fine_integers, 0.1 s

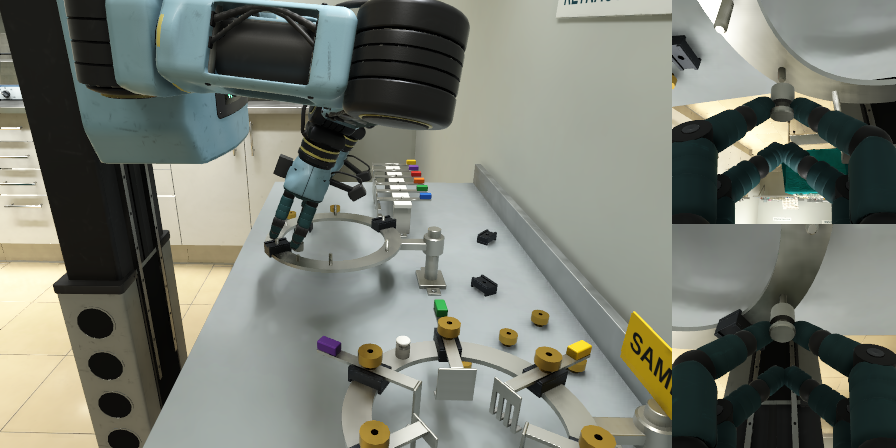R 189 -25 138, -38 1 -93, -1 -100 0, 8, tips 19 -13 130, 19 12 130, -19 6 129, -19 -6 129. L 197 166 140, -54 15 -82, -26 -97 -1, 9, tips 18 11 131, 19 -14 131, -19 -5 128, -19 5 128. Base. Camera 289 -721 452, -2 92 -39, 100 2 0
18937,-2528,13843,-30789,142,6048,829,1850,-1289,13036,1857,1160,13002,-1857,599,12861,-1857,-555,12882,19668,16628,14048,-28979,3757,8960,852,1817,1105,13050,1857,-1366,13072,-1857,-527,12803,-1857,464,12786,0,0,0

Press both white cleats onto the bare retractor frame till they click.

18784,-2618,13207,-30825,130,5659,0,1852,-435,12731,1857,-343,12301,-1857,-373,12411,-1857,430,12421,19688,16570,13509,-28935,3744,8969,0,1824,-940,11950,1857,2000,10896,-1857,1849,11225,-1857,-1915,11203,9,-12,0
